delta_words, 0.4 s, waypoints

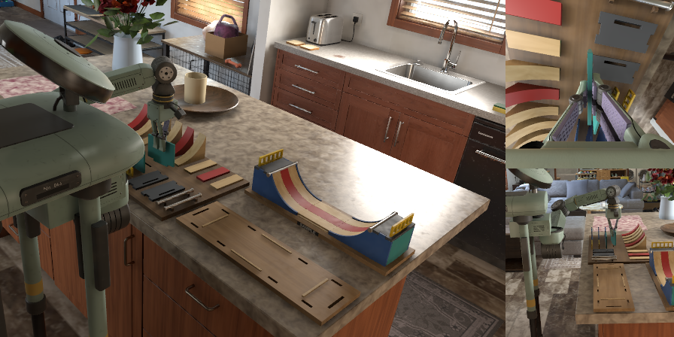R -219 713 1493, -1 100 0, -56 0 -83, 5. Base. Camera 837, 5 46 89, 99 -10 0

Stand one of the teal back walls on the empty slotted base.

R right 105 down 5 near 113 ccw 17 tipright 1 close 5 B500500500
